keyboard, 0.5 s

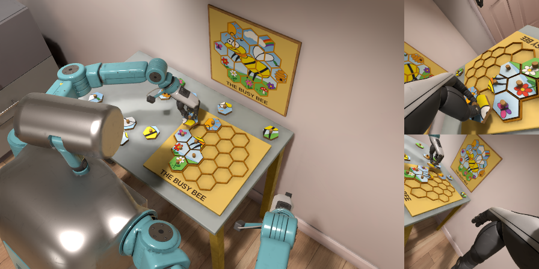R 147 912 383, 0 100 0, 40 0 92, 96, tips 15 -12 123, 21 106 124, 4 106 125. L -100 1022 844, -1 100 0, -97 -1 25, 1, tips 15 -35 124, 16 -57 125, 6 -45 63. Base. Camera 1104, -4 80 60, 100 5 0

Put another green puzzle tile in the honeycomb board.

L> d67 f8 s50 e37 x1
